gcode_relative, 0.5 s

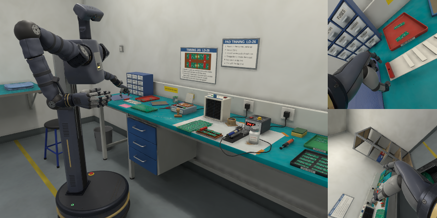R 278 -478 360, 79 59 15, 60 -80 -2, 96, tips 15 -12 123, 21 106 124, 4 106 125, -13 107 122, -28 104 102. L 116 805 45, 3 4 -100, -68 -73 -5, 45, tips 15 -6 120, 15 -88 122, 7 -44 74, -10 -40 66, -22 -39 60. Base. Camera 594 -1531 579, -3 96 -28, 100 3 -1

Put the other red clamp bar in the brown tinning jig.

T2 G91 G1 X15.1 Y-3.6 Z-22.4 A0.0 B-0.1 C-1.3 S44.9
